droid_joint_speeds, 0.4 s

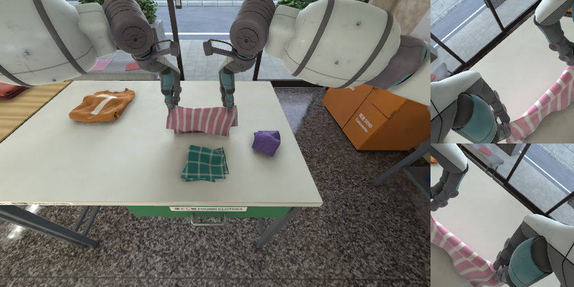R joints 121 38 -80 109 67 -85 60, 737 -43 939, -17 -3 -99, 97 17 -17, 0, tips 20 48 154, 30 61 154, 7 62 155. L joints 129 50 -90 111 73 -76 53, 735 153 937, -18 4 -98, -97 18 19, 0, tips 23 -48 153, 30 -67 152, 6 -61 149. Torso joints 324. Base. Head 0 48. Camera 245 1 1272, 67 0 -74, 0 -100 0

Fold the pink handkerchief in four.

[-0.05, -0.10, -0.02, -0.25, 0.11, -0.02, -0.15, 1.00, 0.000, 0.000, 0.000, 0.000, 0.000, 0.000, 0.000, 0.000, 0.000, -0.07, -0.11, -0.02, -0.23, 0.11, -0.03, -0.14, 1.00, 0.000, 0.000, 0.000, 0.000, 0.000, 0.000, 0.000, 0.000, 0.000, 0.000, 0.000, 0.000, 0.000, 0.00, 0.00]
